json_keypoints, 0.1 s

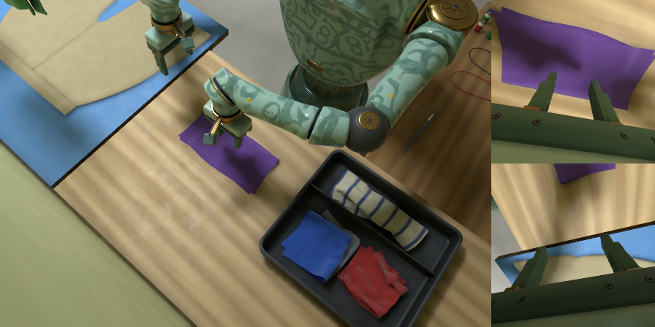R 474 -237 147, 1 1 -100, 100 0 1, 78. L 524 -17 64, 0 1 -100, 3 -100 -1, 48. Base. Camera 855 307 933, -32 -26 -91, -65 76 1
{"right": {"points": [472.9, -238.8, 267.0, 425.3, -237.1, 146.4, 523.1, -237.6, 147.5]}, "left": {"points": [523.6, -18.0, 184.2, 524.8, -50.7, 63.9, 522.6, 17.1, 64.6]}, "base": [0.0, 0.0, 0.000]}

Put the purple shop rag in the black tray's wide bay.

{"right": {"points": [473.1, -238.8, 266.8, 423.9, -237.0, 146.3, 524.8, -237.4, 147.4]}, "left": {"points": [523.6, -18.0, 184.1, 524.8, -50.8, 63.8, 522.7, 17.1, 64.4]}}
